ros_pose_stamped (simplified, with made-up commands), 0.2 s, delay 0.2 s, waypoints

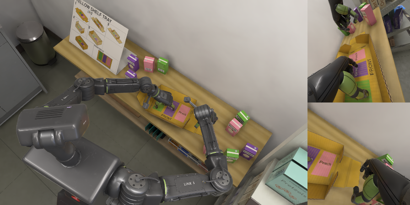R 528 -294 884, -22 7 -97, 93 -30 -23, 31, tips 16 15 108, 16 78 109, 6 44 74, -10 41 66, -21 39 60. L 541 -76 816, 1 1 -100, -34 94 1, 54, tips 15 0 124, 13 -95 125, 6 -43 72, -10 -41 64, -21 -39 57. Base. Camera -56 -364 2116, 41 24 -88, 49 -87 -1
right_pose: {position: {x: 0.5281, y: -0.2942, z: 0.8840}, orientation: {x: -0.802, y: -0.586, z: 0.069, w: 0.095}}
right_gripper: {position: 0.0312}
right_thumb: {thumb_x: 0.0158, thumb_y: 0.0149, thumb_z: 0.1083}
right_index: {index_x: 0.0159, index_y: 0.0781, index_z: 0.1093}
right_middle: {middle_x: 0.0063, middle_y: 0.0439, middle_z: 0.0745}
right_ring: {ring_x: -0.0095, ring_y: 0.0405, ring_z: 0.0659}
right_little: {little_x: -0.0210, little_y: 0.0392, little_z: 0.0596}
left_pose: {position: {x: 0.5414, y: -0.0762, z: 0.8160}, orientation: {x: -0.171, y: 0.985, z: 0.004, w: 0.006}}
left_gripper: {position: 0.0540}
left_thumb: {thumb_x: 0.0147, thumb_y: -0.0004, thumb_z: 0.1245}
left_index: {index_x: 0.0132, index_y: -0.0953, index_z: 0.1247}
left_middle: {middle_x: 0.0063, middle_y: -0.0435, middle_z: 0.0716}
left_ring: {ring_x: -0.0101, ring_y: -0.0407, ring_z: 0.0638}
left_little: {little_x: -0.0213, little_y: -0.0394, little_z: 0.0574}
base: {forward: 0.0000, left: 0.0000, turn_left: 0.000}

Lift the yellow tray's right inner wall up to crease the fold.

right_pose: {position: {x: 0.5286, y: -0.3278, z: 0.8511}, orientation: {x: -0.903, y: -0.410, z: 0.053, w: 0.117}}
right_gripper: {position: 0.0250}
right_thumb: {thumb_x: 0.0159, thumb_y: 0.0199, thumb_z: 0.1068}
right_index: {index_x: 0.0164, index_y: 0.0736, index_z: 0.1066}
right_middle: {middle_x: 0.0063, middle_y: 0.0439, middle_z: 0.0730}
right_ring: {ring_x: -0.0095, ring_y: 0.0405, ring_z: 0.0649}
right_little: {little_x: -0.0205, little_y: 0.0392, little_z: 0.0587}
left_pose: {position: {x: 0.5375, y: -0.0705, z: 0.7968}, orientation: {x: -0.177, y: 0.984, z: 0.019, w: 0.000}}
left_gripper: {position: 0.0518}
left_thumb: {thumb_x: 0.0153, thumb_y: -0.0009, thumb_z: 0.1248}
left_index: {index_x: 0.0151, index_y: -0.0932, index_z: 0.1256}
left_middle: {middle_x: 0.0063, middle_y: -0.0436, middle_z: 0.0708}
left_ring: {ring_x: -0.0102, ring_y: -0.0408, ring_z: 0.0641}
left_little: {little_x: -0.0206, little_y: -0.0394, little_z: 0.0570}
base: {forward: -0.0001, left: 0.0001, turn_left: 0.000}
